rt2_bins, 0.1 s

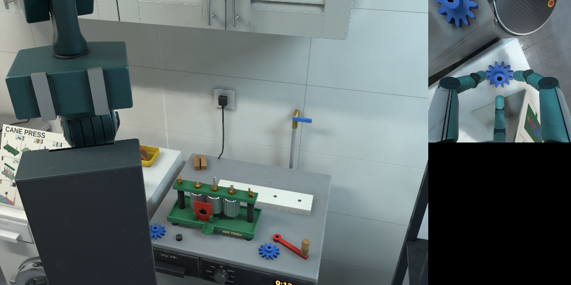R 434 15 900, 0 0 -100, -3 100 0, 57, tips 0 -36 152, 32 19 152, -32 18 152. Base. Camera -782 -109 1929, 83 -16 -54, -20 -98 -2

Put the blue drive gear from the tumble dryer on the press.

0 128 128 123 128 128 128 194 128 130 128 126 127 128 130 127 128 128 128 128
